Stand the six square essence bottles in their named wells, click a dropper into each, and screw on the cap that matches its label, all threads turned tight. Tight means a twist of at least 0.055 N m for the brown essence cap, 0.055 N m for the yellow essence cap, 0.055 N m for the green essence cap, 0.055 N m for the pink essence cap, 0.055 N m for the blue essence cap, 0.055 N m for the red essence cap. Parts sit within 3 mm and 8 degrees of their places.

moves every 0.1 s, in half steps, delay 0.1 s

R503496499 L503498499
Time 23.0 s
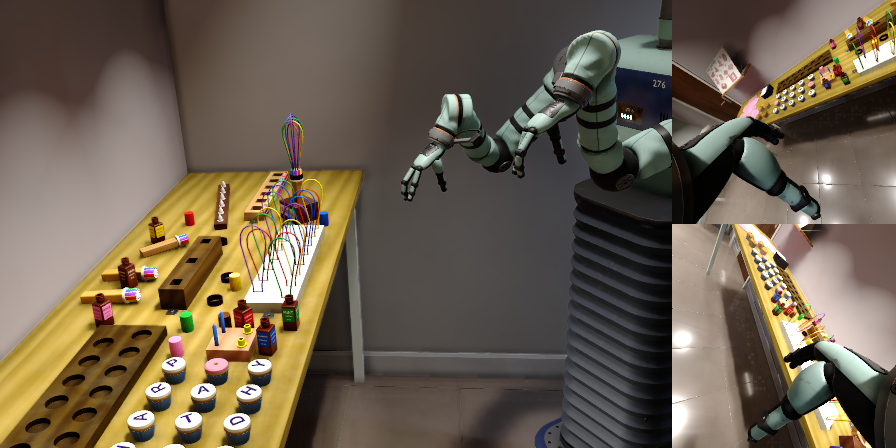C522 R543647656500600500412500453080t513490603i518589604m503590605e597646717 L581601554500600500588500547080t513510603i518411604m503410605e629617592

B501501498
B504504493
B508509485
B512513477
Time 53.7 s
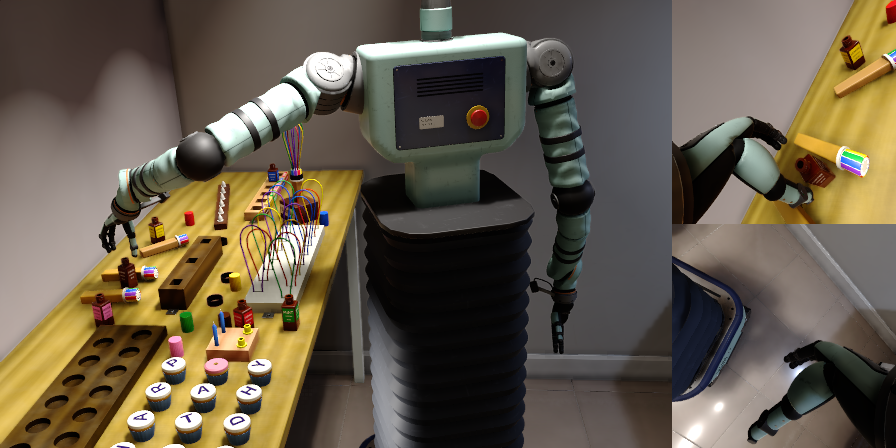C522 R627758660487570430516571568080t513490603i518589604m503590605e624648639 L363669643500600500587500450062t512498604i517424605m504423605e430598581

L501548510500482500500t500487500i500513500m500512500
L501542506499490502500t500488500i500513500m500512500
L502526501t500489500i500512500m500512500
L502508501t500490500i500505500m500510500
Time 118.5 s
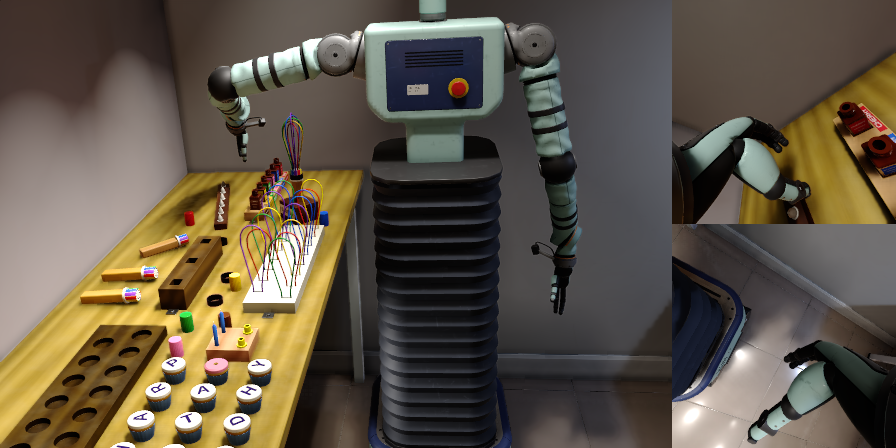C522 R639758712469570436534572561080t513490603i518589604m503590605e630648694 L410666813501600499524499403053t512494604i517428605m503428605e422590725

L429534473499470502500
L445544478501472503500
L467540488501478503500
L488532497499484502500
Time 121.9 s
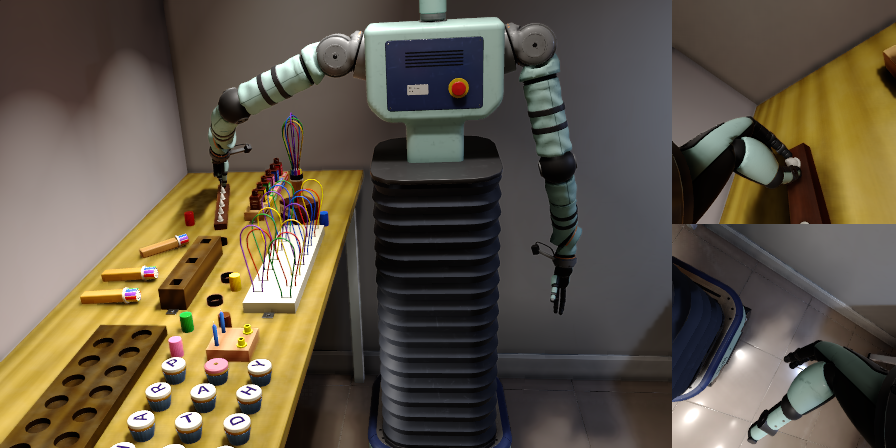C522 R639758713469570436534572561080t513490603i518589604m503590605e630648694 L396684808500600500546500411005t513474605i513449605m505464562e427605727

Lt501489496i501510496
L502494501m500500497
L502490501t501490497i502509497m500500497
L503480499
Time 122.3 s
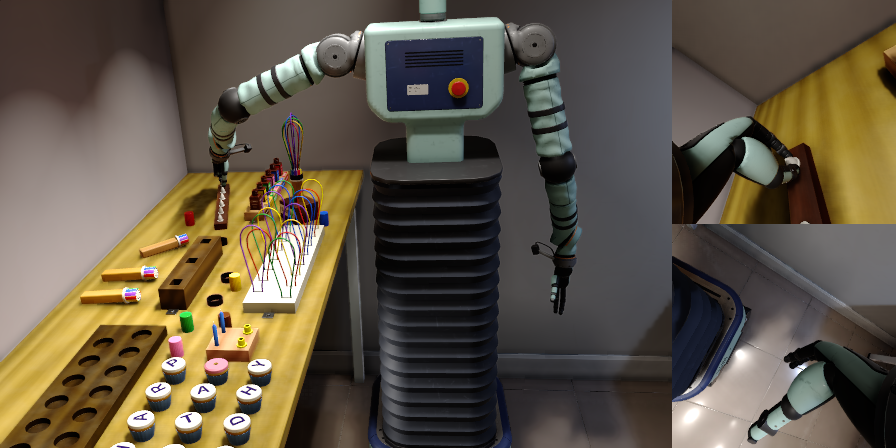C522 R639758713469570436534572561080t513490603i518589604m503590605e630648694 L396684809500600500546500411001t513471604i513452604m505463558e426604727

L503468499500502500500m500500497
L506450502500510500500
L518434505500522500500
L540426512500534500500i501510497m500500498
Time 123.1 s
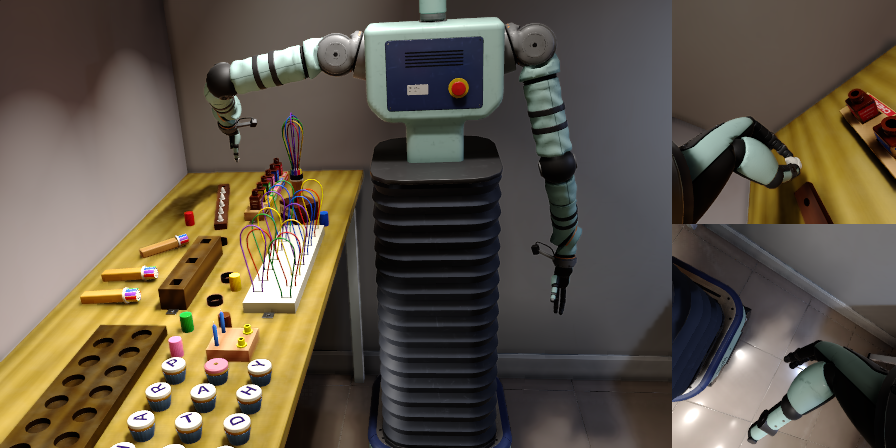C522 R639758712469570436534572561080t513490603i518589604m503590605e630648694 L414662815499600500507500400001t513471604i514451605m506463554e421587726

L601486536501546498500
L595496534500546500500
L584502529500544500500
L562508519501534498500
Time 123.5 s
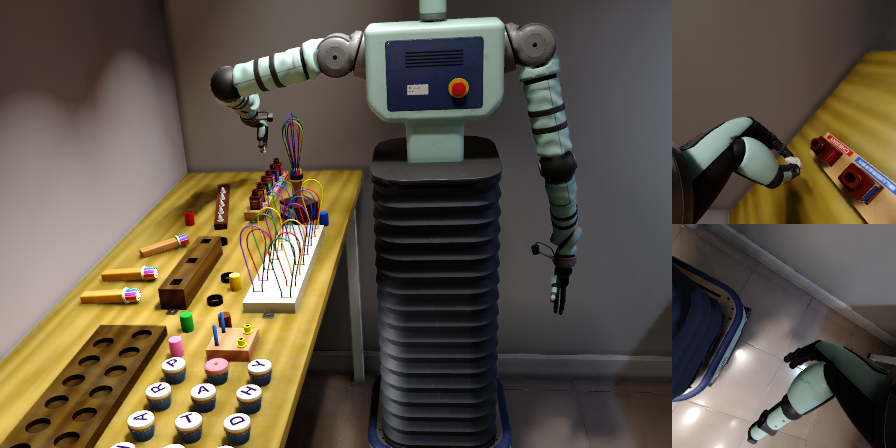C522 R639758713469570436534572561080t513490603i518589604m503590605e630648694 L432661821499600500476499403002t513471604i514451605m506462553e423591730

L540512512499524497500
L520506506
hold
hold
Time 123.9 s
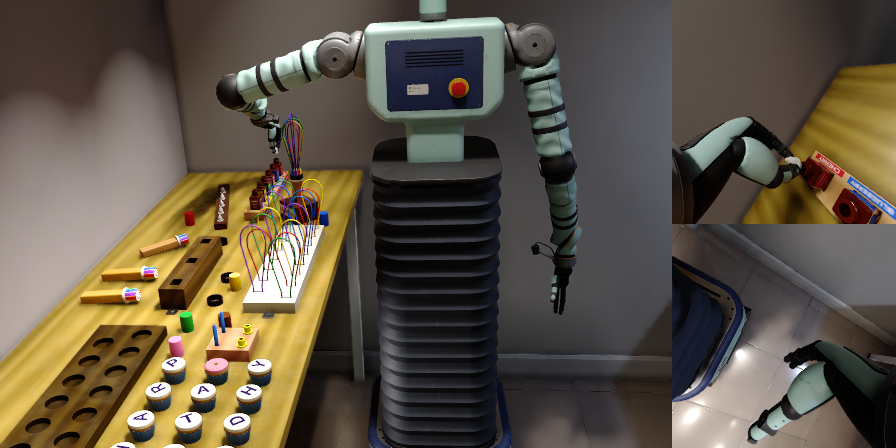C522 R639758713469570436534572561080t513490603i518589604m503590605e630648694 L440663824500600499462500407002t513471604i514451605m506462553e425597734

hold
L498504499494500494500
L496510499486500488500
L498508503481500490500
L500502507480500494500
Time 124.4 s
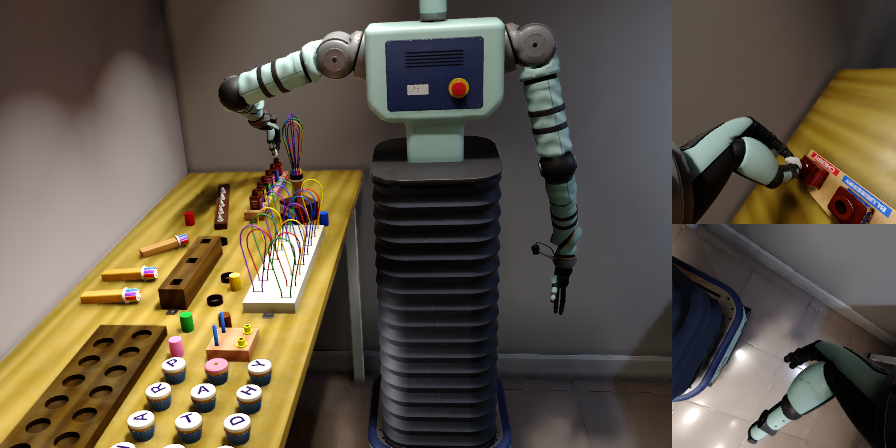C522 R639758713469570436534572561080t513490603i518589604m503590605e630648694 L439665824506599490462494408002t513471604i514451605m506462553e427599738

L500500507487500498500
L501498506497500501500
L502498501506500502500
L502498497511500502500
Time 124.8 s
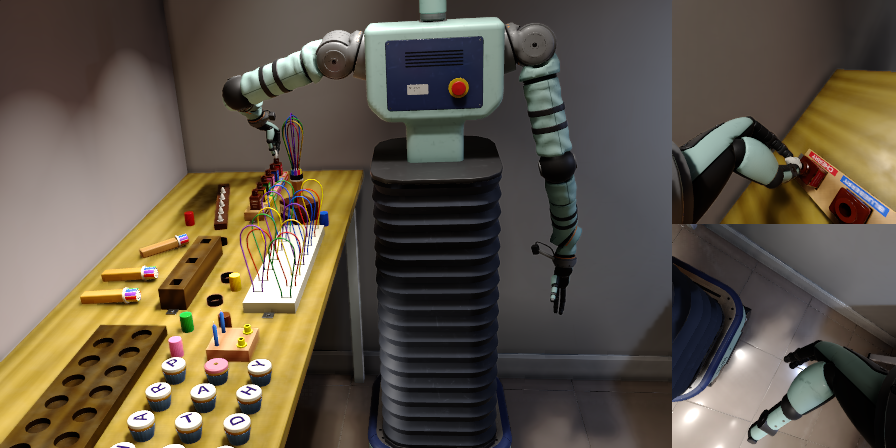C522 R639758713469570436534572561080t513490603i518589604m503590605e630648694 L439666825507599487462490408002t513471604i514451605m506462553e428600741

L503502492518500505500
L502502489524500507500
L503500492518500505500
L502498497
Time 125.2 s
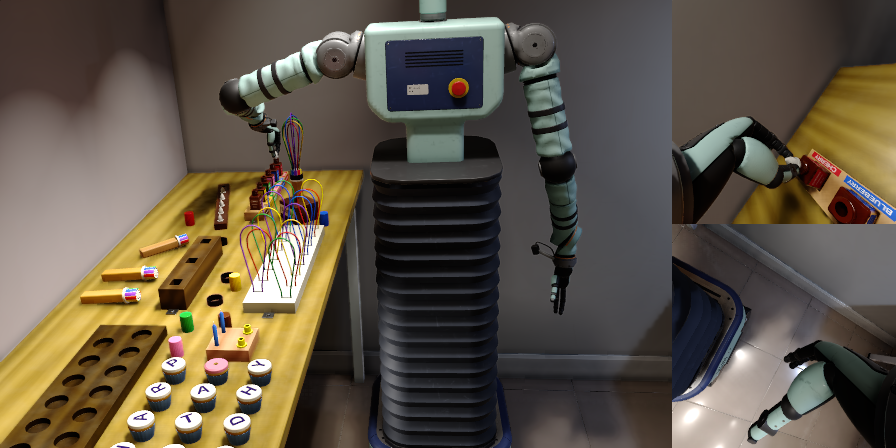C522 R639758713469570436534572561080t513490603i518589604m503590605e630648694 L439667824504600499462501408002t513471604i514451605m506462553e426600735

Lt502490497i501510496m500500499
hold
hold
L502502497506500502500
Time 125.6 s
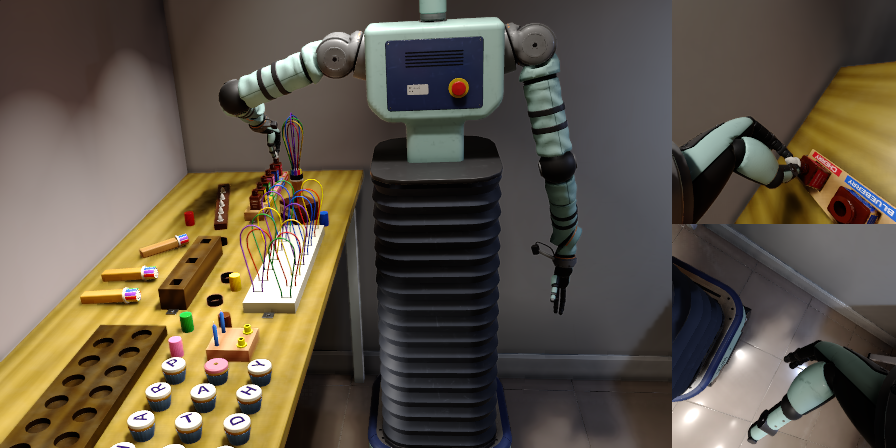C522 R639758713469570436534572561080t513490603i518589604m503590605e630648694 L439667824504600501462502408002t513472604i513452605m506462552e426601734

L502506494511500502500
L503512495509500501500
L504516498
L501518498
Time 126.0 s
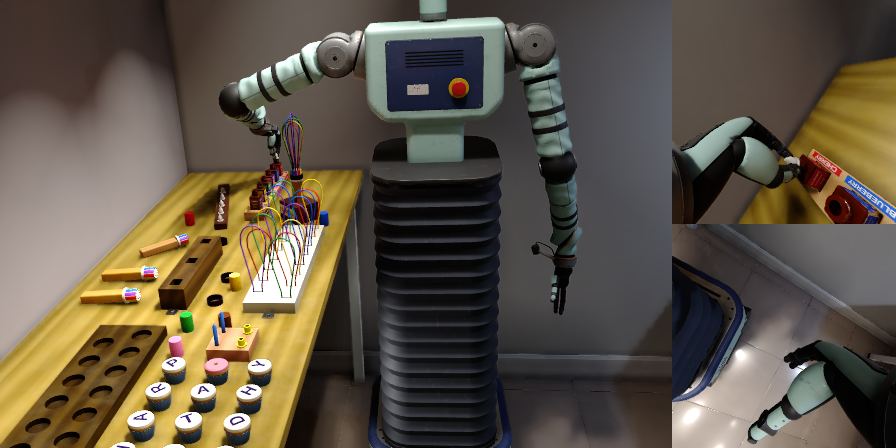C522 R639758712469570436534571561080t513490603i518589604m503590605e630648694 L439669824503600507462507408002t513471604i513452604m506462552e426602732

L500522500
hold
hold
hold
L498530499
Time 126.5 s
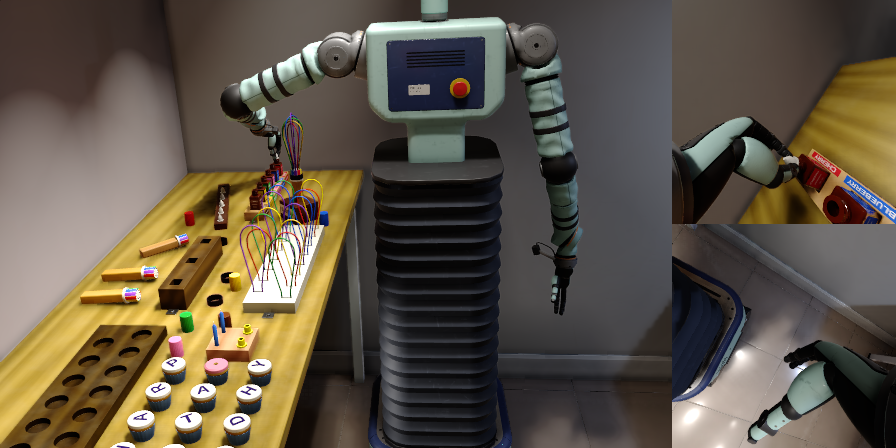C522 R640758712469570436534571561080t513490603i518589604m503590605e630648694 L439669824502600508462508408001t513471604i513451604m506462552e427603732

L498536499
L499538497
L498534499496500499500
L498522499
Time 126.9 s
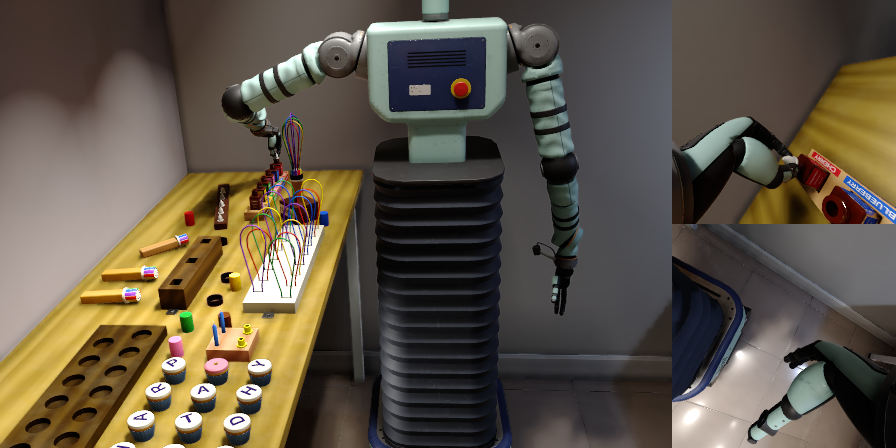C522 R640759712468570436534571561080t513490603i518589604m503590605e630648694 L440669823502600508462508408001t513470603i513451604m506462552e427604732

L498506499
L500494500
L500484500
L501484498
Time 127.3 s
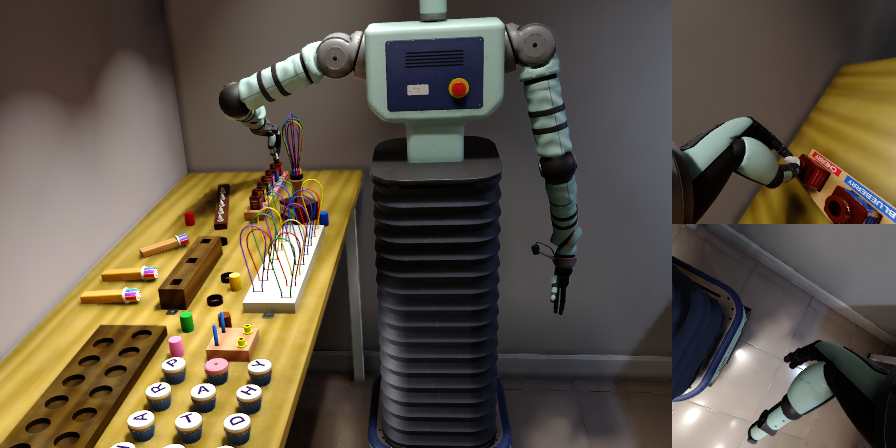C522 R639758713469570436534572561080t513490603i518589604m503590605e630648693 L439668824503600506462507408001t514471604i513451605m506462552e426602732

Lt500489497i502509497
hold
hold
hold
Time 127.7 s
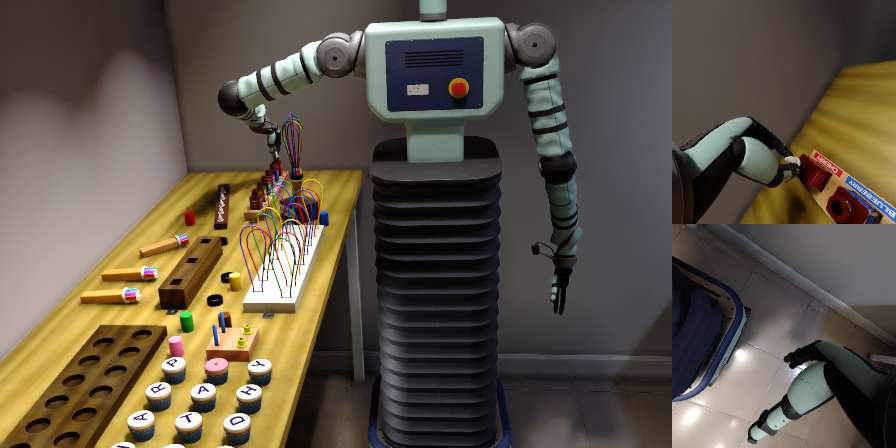C522 R639758712469570436534572561080t513490603i518589604m503590605e630648693 L439667823503600506462507408001t513471604i514451605m506462552e426601731

hold
L500502500t501491497i501508497
L501506498t500496499i500504499
L503504499t500501500i500499500
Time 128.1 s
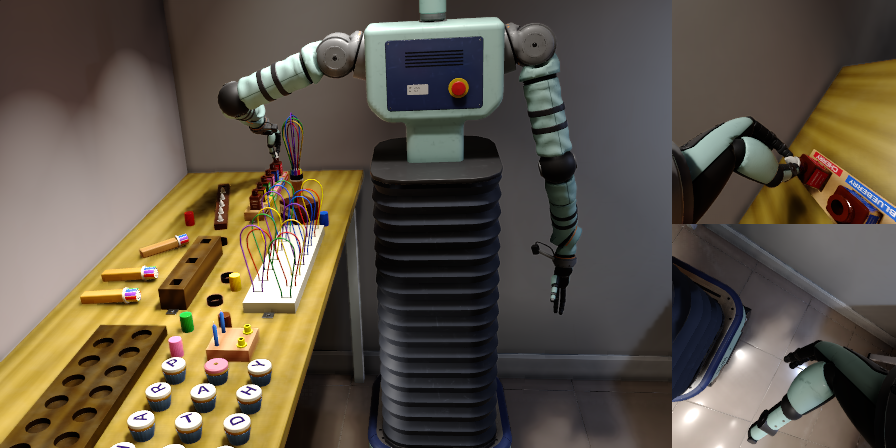C522 R639758713469570436534572561080t513490603i518589604m503590605e630648693 L439668823503600506462507408001t513471604i514451605m506462552e426601732

L503496499i500499500
L501482498t500502500i500498500
L500468500t500502500i500498500
L503460499500498500500t500505500i500496500
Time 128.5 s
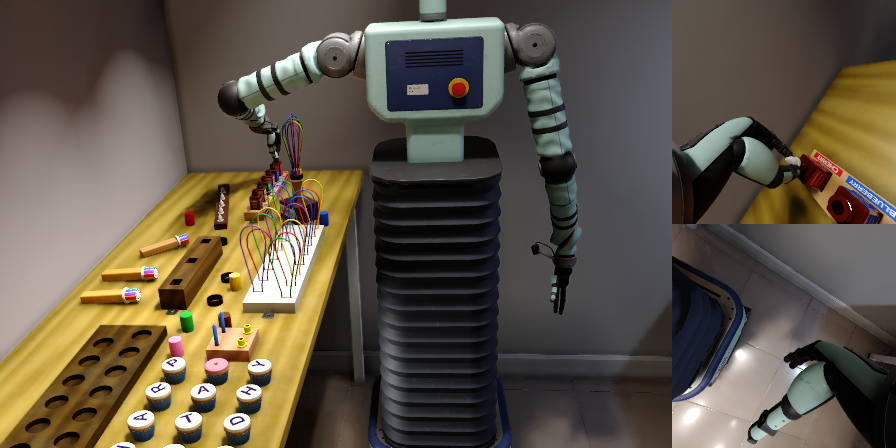C522 R639758713469570436534572561080t513490603i518589604m503590605e630648694 L439665824503600506462507408005t513473604i514448605m506462552e425600731

L499460497500494500500t500510500i500490500m500501505
L482464483500494500500t500513500i499488500m500501507
L462472470497494501500i499490500m500501507
L445484456497490501500m500500505
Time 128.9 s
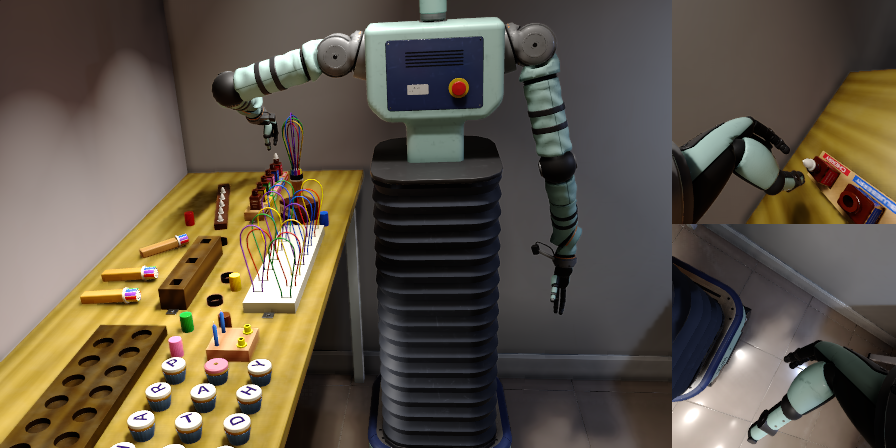C522 R639758713469570436534572561080t513490603i518589604m503590605e630648694 L436659821502600506466507406020t513483604i513438605m506464558e423594729

L430492446497488501500
L425498443497488501500m500500502
L428504443497488501500
L428510445496488502500
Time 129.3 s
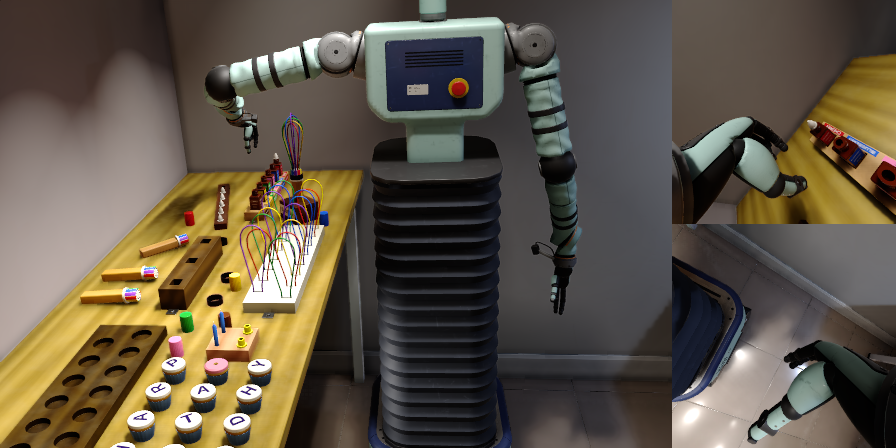C522 R639758712469570436534572561080t513490603i518589604m503590605e630648694 L418658808502600504475504403025t513487604i513434605m506464562e421588718

L430518446496488502500
L433530449499486502500
L440542453499486502500
L454554465496488502500
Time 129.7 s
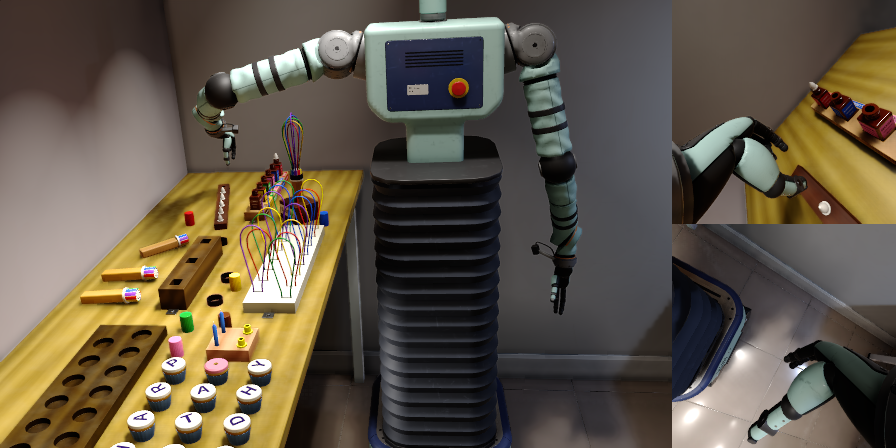C522 R639758712469570436534572561080t513490603i518589604m503590605e630648694 L405664798501600503484503401025t513487604i513434605m506464562e422592712

L469560477496488502500
L486550488496490502500e508526510
L495534497496494502500e505514511
L500516500
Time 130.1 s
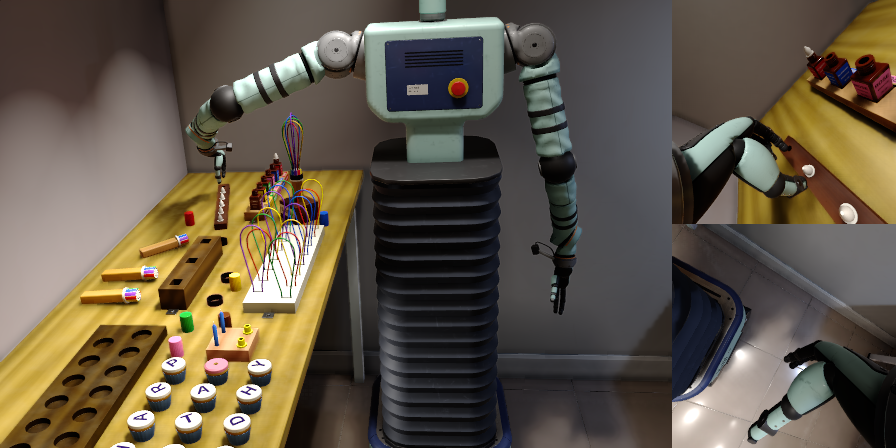C522 R639758713469570436534571561080t513490603i518589604m503590605e630648694 L398676793500600500492500400025t513487604i513434605m506464562e424600712

hold
hold
L503510499t500497500i500502500
L503524502t500491500i500508500
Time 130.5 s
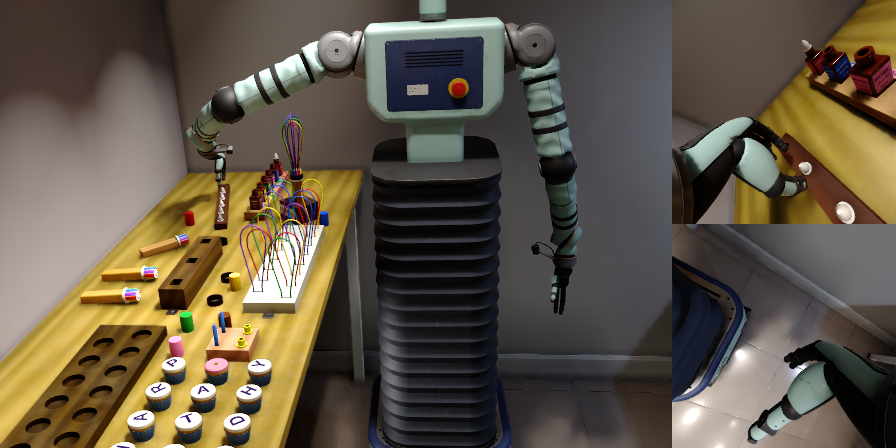C522 R639758712469570436534572561080t513490603i518589604m503590605e630648693 L398677793500600500492500400025t513487604i513434605m506464562e425601713

L504526505t500488500i500512500
L503524502t500489500i500511500
L502514501t500490500i500510500
L503504499t500498499i500503499
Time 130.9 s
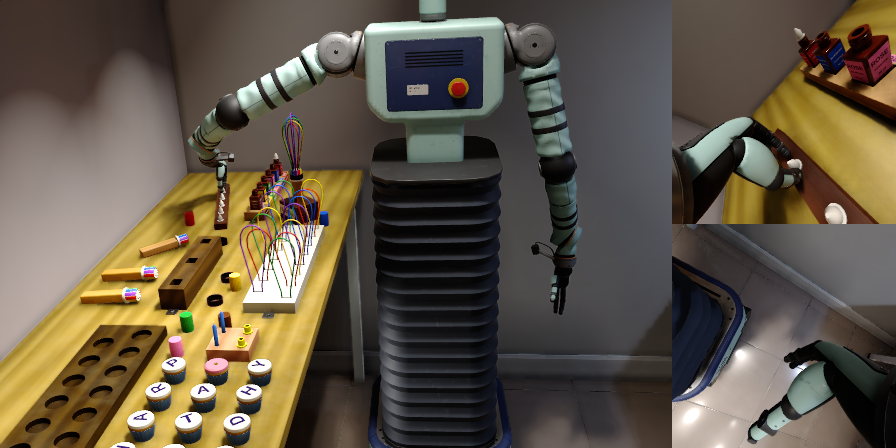C522 R639758713469570436534572561080t513490603i518589604m503590605e630648693 L399684793500600500492500400008t513475604i513446605m506464562e427606715

Lt500501500i500501500
Lt500499500i500501500
L502494501t501494499i501506499m500500499
L502490501t501489497i502511497m500500497
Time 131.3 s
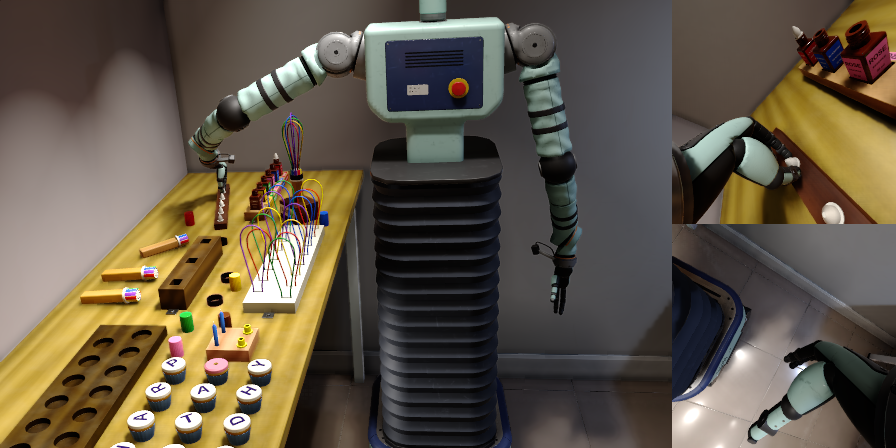C522 R639758712469570436534572561080t513490603i518589604m503590605e630648693 L399684793500600500492500400003t513473604i513450605m506464562e427607715

L502482501t500499500i500501500m500500501
L503470499t500496499i500504499m500500501
L507452500500510500500t501491497i501508497m500500498
L514436504500522500500t501488496i502511496
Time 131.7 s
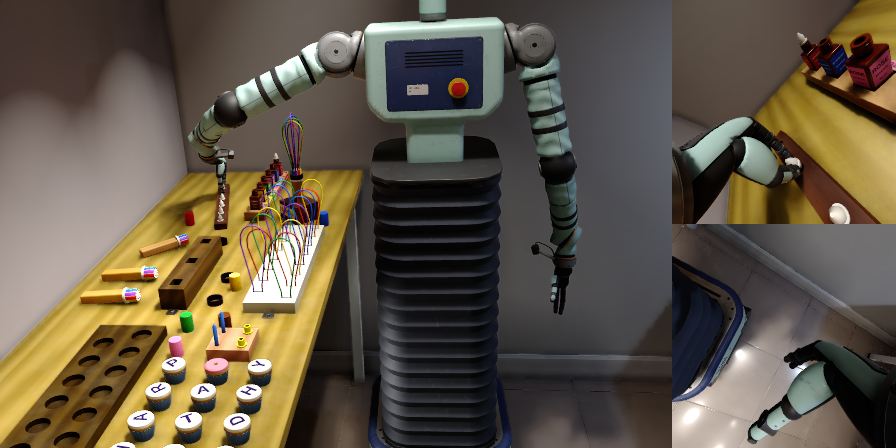C522 R639758713469570436534572561080t513490603i518589604m503590605e630648693 L399680793500600500491500400002t513472604i513451605m506464562e426604714

L533428512500532500500
L553428521501540498500m500500497
L572442529501544498500
L584460532500544500500m500500497e493482524
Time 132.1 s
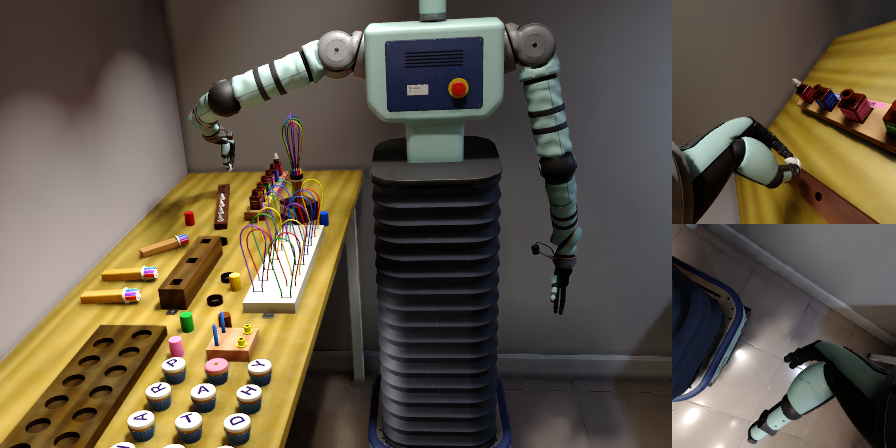C522 R639758712469570436534571561080t513490603i518589604m503590605e630648693 L408665797500600500465500406001t513471604i514451605m506464558e423596713

L589476535500544500500
L591486536498544499500m500500497
L589496532499542497500
L578502530501540498500
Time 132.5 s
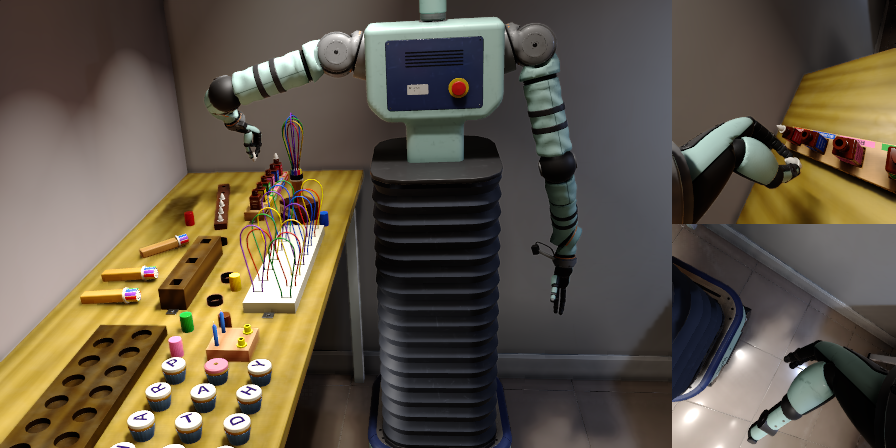C522 R639758713469570436534572561080t513490603i518589604m503590605e630648694 L427661804499600500436500423001t513471604i514451605m506463554e422595719

L558508521500534500500
L534512513500524500500m500499499
L517506507
L506498502
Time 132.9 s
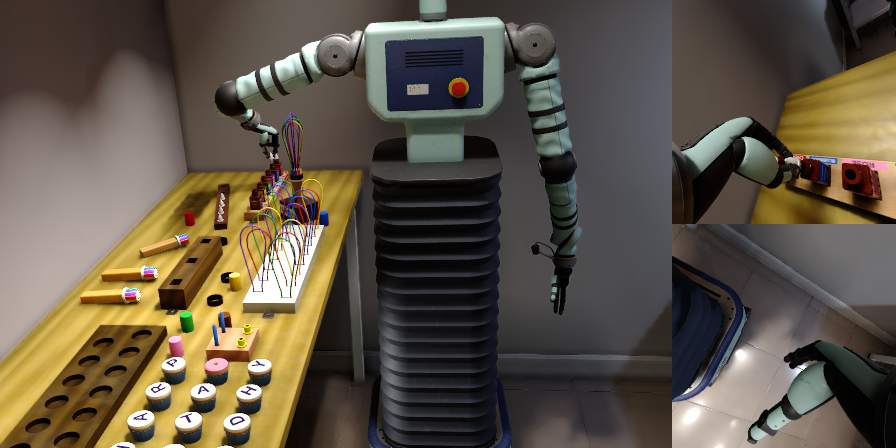C522 R639758713469570436534572561080t513490603i518589604m503590605e630648694 L438663809500600500421500439001t513471604i514451605m506463553e425600727

L501498498500500500500
hold
L501498498498500499500
L501502498488500499500
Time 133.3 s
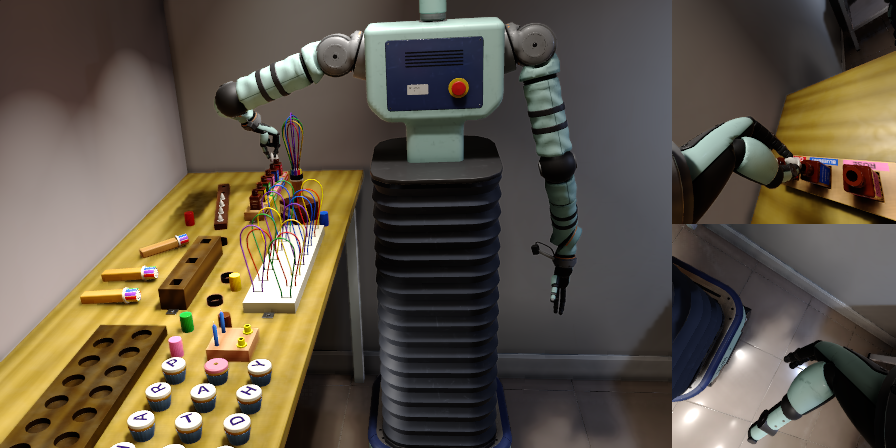C522 R639758713469570436534572561080t513490603i518589604m503590605e630648694 L438664808500600500421500439001t513471604i514451605m506462553e425601727

L500506500480500501500
L501504506479500503500
L503502507481498504500
L504500505488498504500
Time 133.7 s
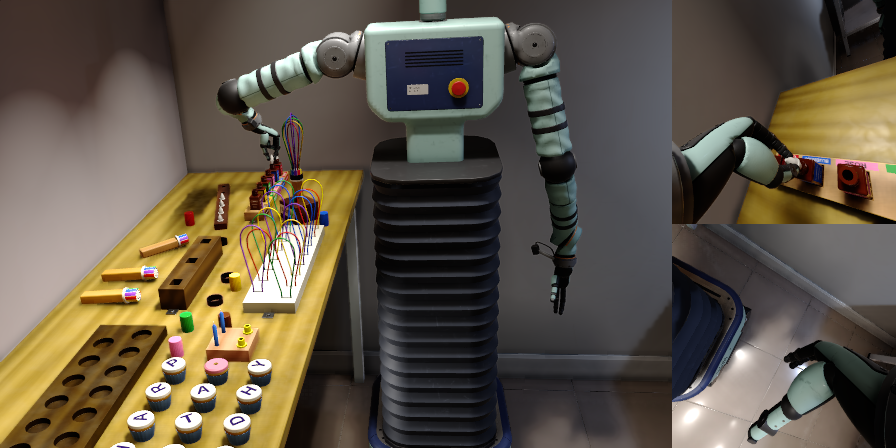C522 R639758713469570436534572561080t513490603i518589604m503590605e630648694 L438666809499599485421490439001t513471604i514451605m506462553e426600735

L504500505
L502500501504500498500
L501498498511502498500
L502500494521502494500
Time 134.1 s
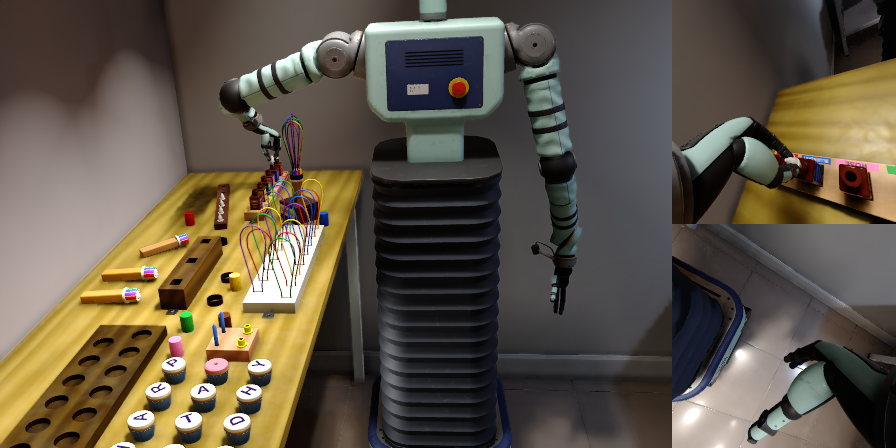C522 R639758713469570436534572561080t513490603i518589604m503590605e630648694 L438666809499599485421490439001t513471604i514451605m506462553e426600736

L499502490524500492500
L498502492516498494500
L501498496506500499500
hold
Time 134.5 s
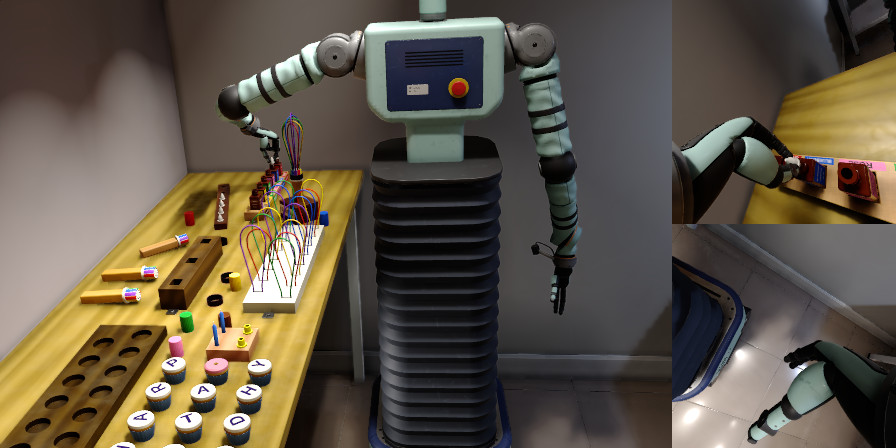C522 R639758712469570436534571561080t513490603i518589604m503590605e630648694 L438667808503600498421501439001t513471604i514451605m506462553e426603729

hold
L501502498506500499500
L501508496512500496500
L501518496
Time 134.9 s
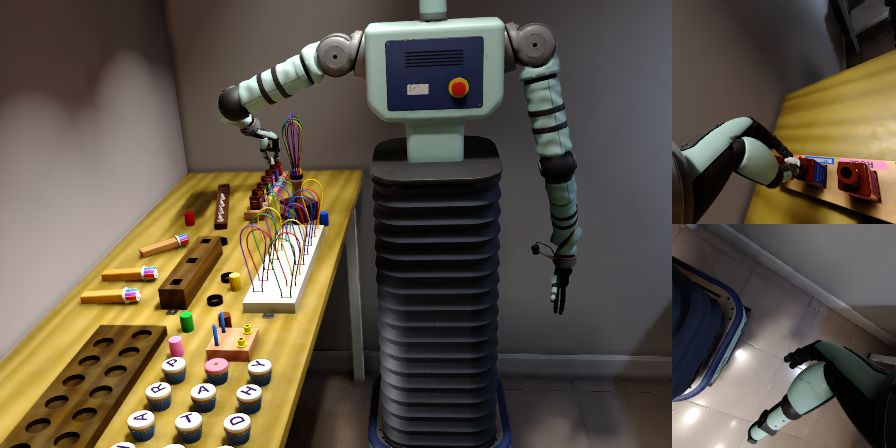C522 R639758713469570436534572561080t513490603i518589604m503590605e630648694 L438668808504600501421504439001t513471604i514451605m506462553e426604728

L499524497t502490497
L501532498
L501538498
hold
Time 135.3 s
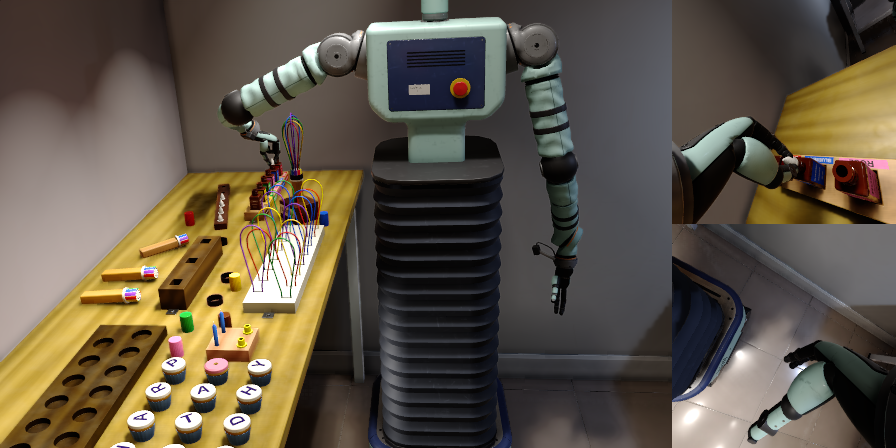C522 R640759712469570436534571561080t513490603i518589604m503590605e630647694 L438669808505600505421507439001t512471603i513452604m506462553e428607727

hold
L498520499
L498506499
L498494499
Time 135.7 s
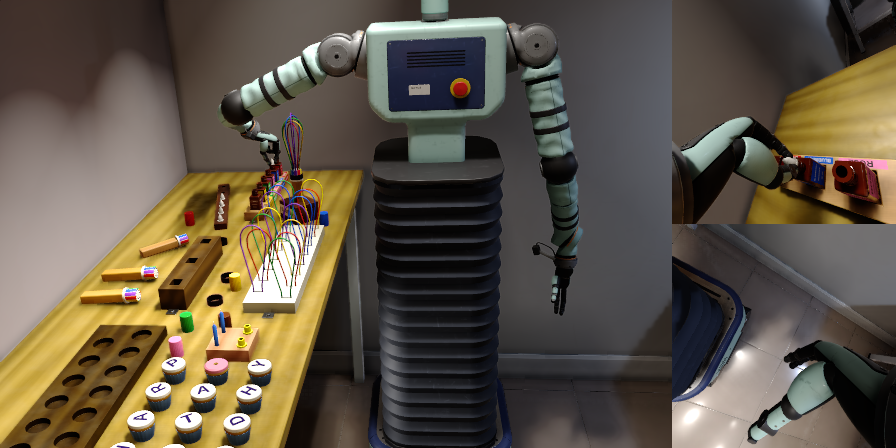C522 R639758712469570436534572561080t513490603i518589604m503590605e630648694 L438669808504600504421506439001t512471603i514451605m506462553e427606727

L501484498
L503484499t501490497i502511496
hold
hold
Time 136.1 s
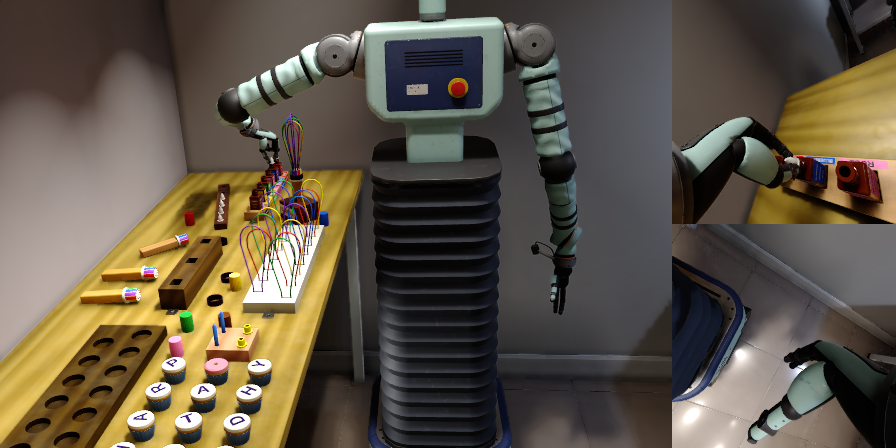C522 R639758713469570436534572561080t513490603i518589604m503590605e630648694 L437667808505600503421506439001t513471604i514451605m506462553e426604726

hold
hold
L500502500i501510496
L500508500t500496499i500505499
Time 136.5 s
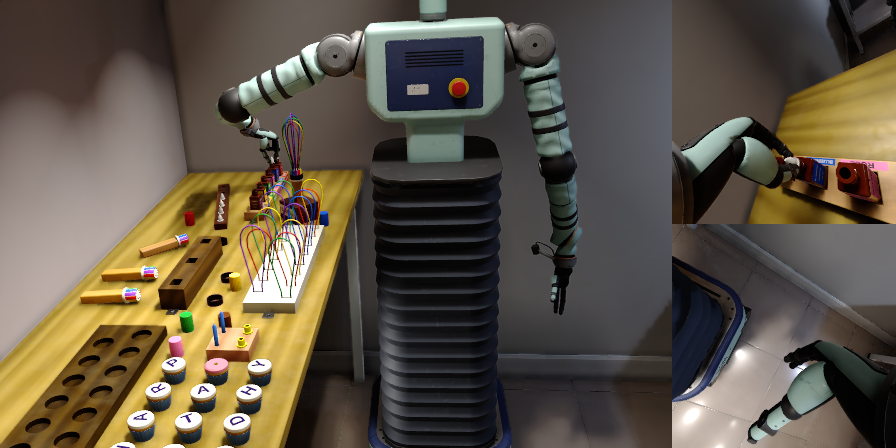C522 R639758713469570436534572561080t513490603i518589604m503590605e630648694 L437667808505600503421506439001t512471604i514451605m506462553e427605726

Lt500501500i500499500
L503494499t500501500
L503480499t500502500i500499500
L501468498t500502500i500498500
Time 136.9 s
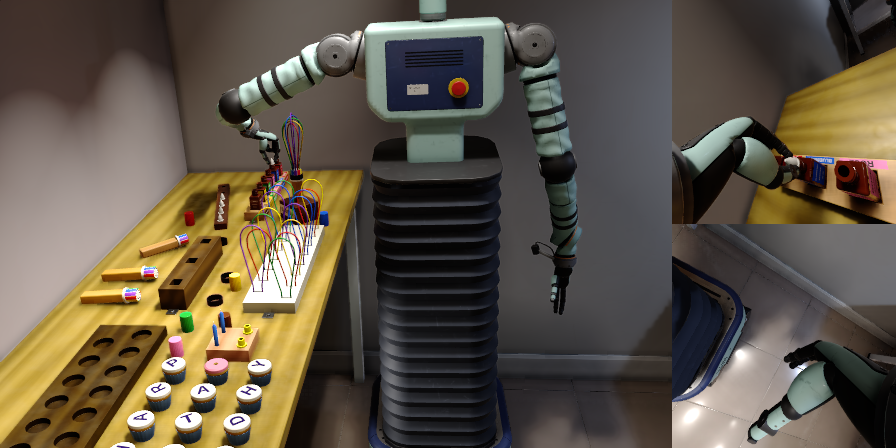C522 R639758713469570436534572561080t513490603i518589604m503590605e630648694 L437667808505600503421506439004t512473604i514449605m506462553e427605726

L501462498500496500500t500504500i500496500
L498460496500494500500t501510500i500490500m500501504e486466488
L482464481500494500500t500513500i499487500m500501506
L459472464499492502500t500510500m499501507
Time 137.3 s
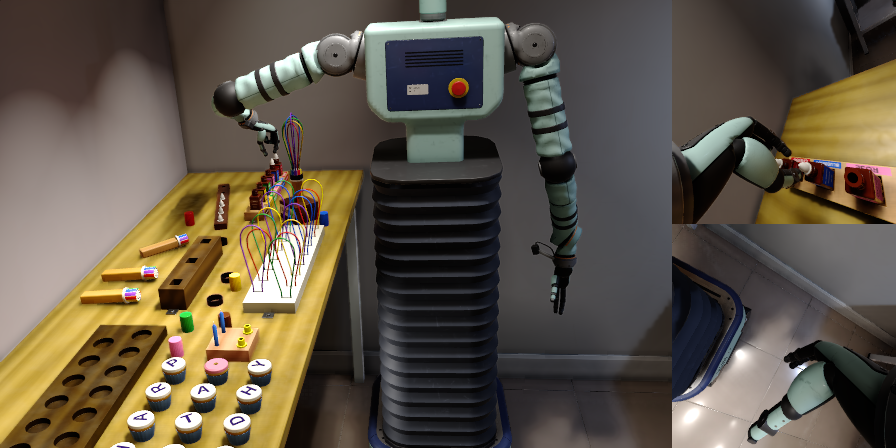C522 R639758713469570436534572561080t513490603i518589604m503590605e630648694 L435659806504600504423506436017t513481604i514440605m506464556e423598723

L437484446499488502500i499494500m499500505
L422494437499486502500m500500504
L418502432496486502500
L418512432496486502500
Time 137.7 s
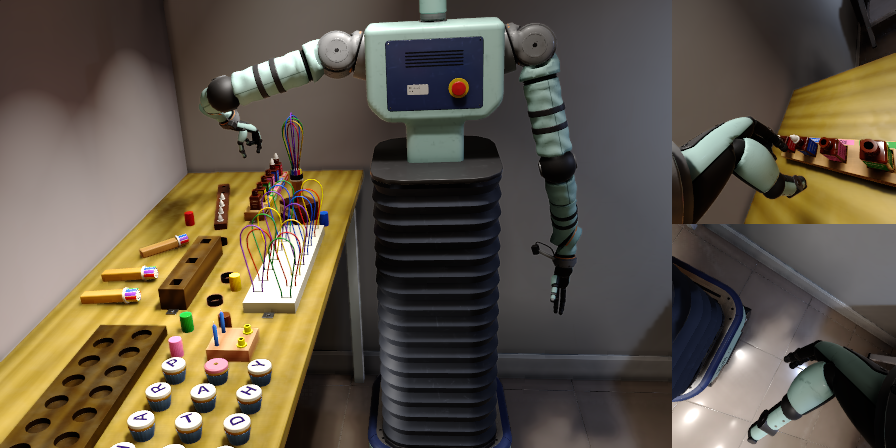C522 R639758712469570436534572561080t513490603i518589604m503590605e630648694 L421657795503600503429504430025t512487604i513435605m505464562e422594715

L420528435498484503500
L429542441498484503500
L446556455498486503500
L463566469496486502500
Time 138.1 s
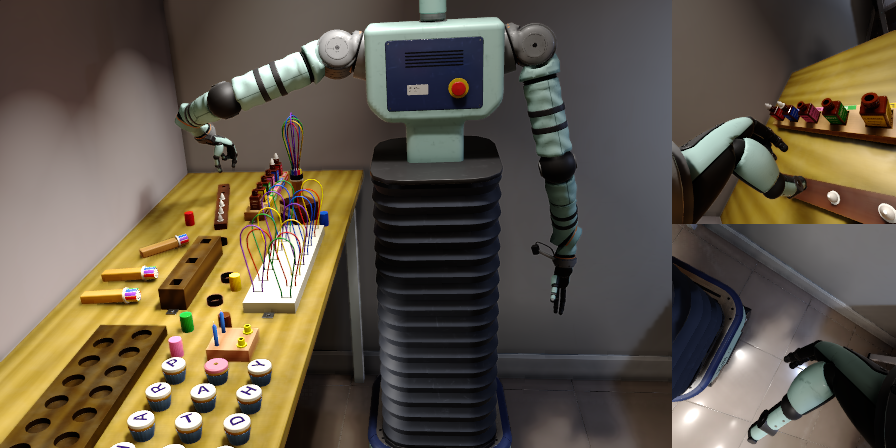C522 R639758712469570436534571561080t513490603i518589604m503590605e630648694 L403667780501600502438502421025t512487604i513434605m506464562e424599707

L481558485496488502500
L493542496498492503500
L500520500
hold
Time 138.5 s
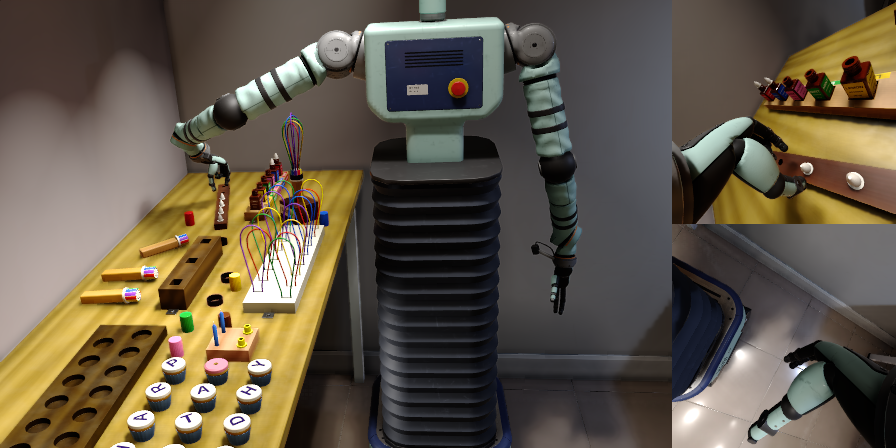C522 R639758713469570436534572561080t513490603i518589604m503590605e630648694 L400677778500600500443501418025t512487604i513434605m506464562e426605709

L503498499
hold
L502500501t501497500i500503500
L503512502t501491500i500508500
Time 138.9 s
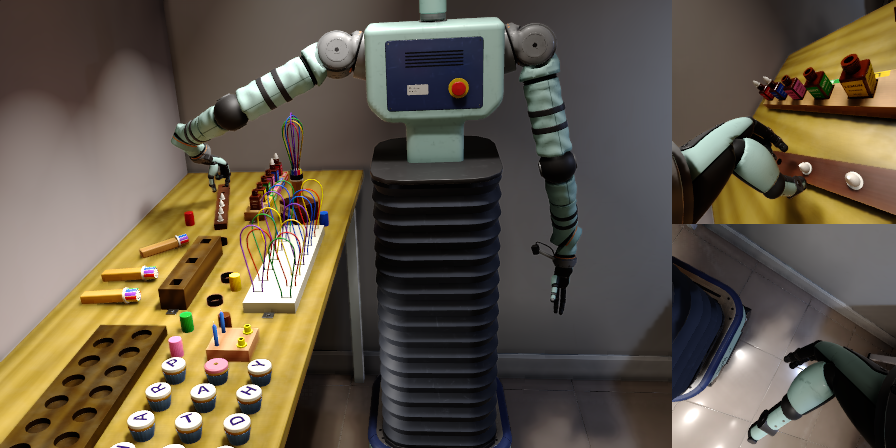C522 R639758712469570436534571561080t513490603i518589604m503590605e630648694 L400677778500600500443500418025t512487604i513434605m506464562e426605709

L505524503t500488500i500512500
L504528505t500489500i500512500
L502524504t500490500i500507500
L503514502t500498500i501506500
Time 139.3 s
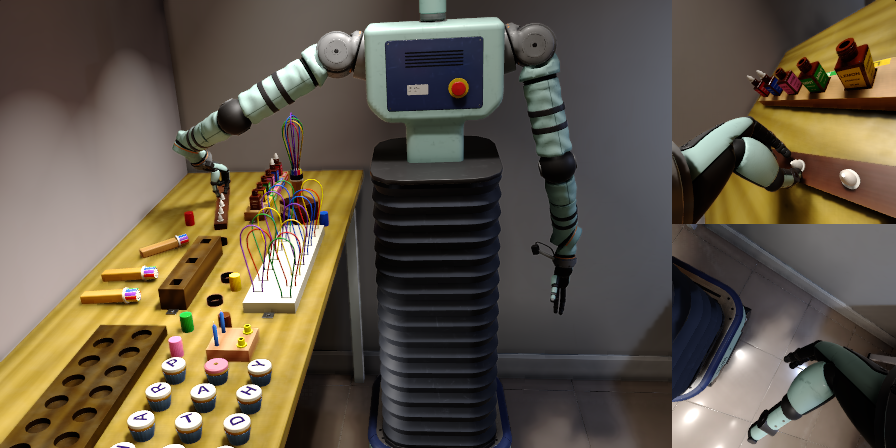C522 R639758713469570436534572561080t513490603i518589604m503590605e630648694 L400684779500600500443500418005t513474604i513448606m506464562e428609712

L503504499
L503500499t500499499i500504498
Lt501492498i501509497m500500498
L502496501t501488497i502512496m500500497
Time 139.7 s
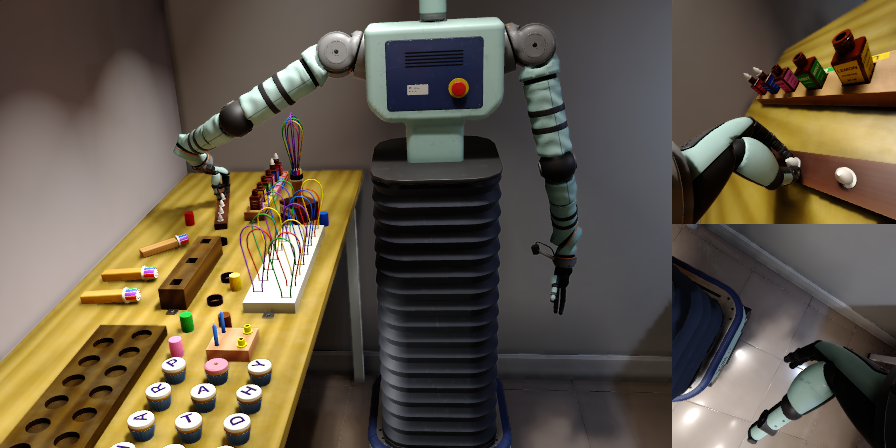C522 R639758712469570436534572561080t513490603i518589604m503590605e630648694 L401685778500600500443500418003t513473604i513451605m506464562e429610712

L502490501
L502480501m500500497e492482494
L502470501m500500497
L506454502
